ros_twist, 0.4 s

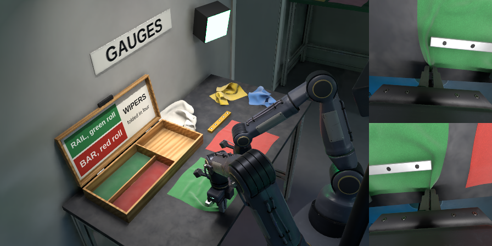R 396 -80 30, -8 0 -100, 6 -100 0, 2. L 386 85 32, -8 0 -100, 6 -100 0, 7. Base. Camera -66 760 1068, 53 -59 -62, -78 -63 -7

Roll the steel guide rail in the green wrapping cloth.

right_twist: {linear: {x: 0.042, y: -0.003, z: 0.050}, angular: {x: -0.01, y: 0.37, z: 0.00}}
right_gripper: {position: 0.000}
left_twist: {linear: {x: 0.042, y: 0.007, z: 0.048}, angular: {x: -0.02, y: 0.37, z: -0.01}}
left_gripper: {position: 0.006}
cmd_vel: {linear: {x: 0.000, y: 0.000}, angular: {z: 0.000}}
